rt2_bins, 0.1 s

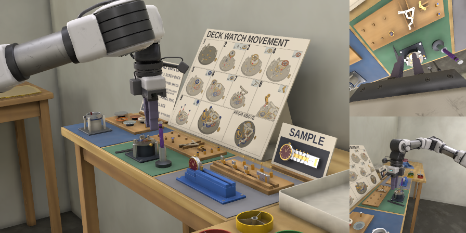R 679 205 917, 0 0 -100, 7 -100 0, 23. Base. Camera 369 -1132 1281, 26 93 -25, 96 -28 -5

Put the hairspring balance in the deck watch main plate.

0 135 133 127 128 128 116 202 128 128 128
